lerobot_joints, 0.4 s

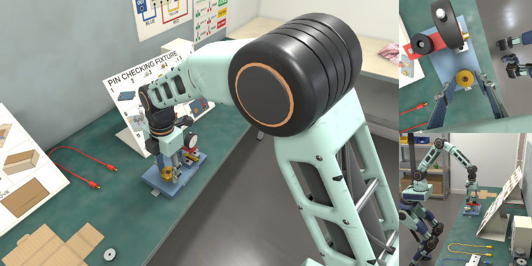R joints 8 32 -12 96 8 52 75, 523 -152 65, 0 -1 -100, -99 13 -1, 55. Torso joints 266. Base. Camera 221 175 636, 37 -63 -68, -86 -51 1
{"j1.pos": 8.1, "j2.pos": 31.6, "j3.pos": -12.0, "j4.pos": 96.4, "j5.pos": 7.6, "j6.pos": 52.4, "j7.pos": 74.8, "grip.pos": 40, "t1.pos": 266.0, "forward.pos": 0.0, "left.pos": 0.0, "turn_left.pos": 0.0}

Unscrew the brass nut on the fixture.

{"j1.pos": -0.8, "j2.pos": 33.5, "j3.pos": -24.2, "j4.pos": 95.9, "j5.pos": 15.9, "j6.pos": 54.0, "j7.pos": 122.2, "grip.pos": 40, "t1.pos": 265.9, "forward.pos": 0.0, "left.pos": 0.0, "turn_left.pos": 0.0}
